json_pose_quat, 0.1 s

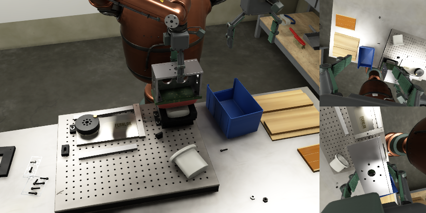R 435 -36 256, 0 0 -100, -100 0 0, 90. L 562 181 425, 0 0 -100, 0 -100 0, 134. Camera 1491 -318 1061, -73 15 -67, 21 98 -1
{"right": {"position": [0.435, -0.036, 0.256], "rotation": [0.001, -0.707, 0.708, 0.002], "gripper": 0.090}, "left": {"position": [0.562, 0.181, 0.425], "rotation": [0.001, 1.000, 0.001, 0.000], "gripper": 0.134}}

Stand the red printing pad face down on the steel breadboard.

{"right": {"position": [0.456, -0.052, 0.293], "rotation": [0.002, -0.706, 0.708, 0.000], "gripper": 0.075}, "left": {"position": [0.561, 0.181, 0.426], "gripper": 0.122}}
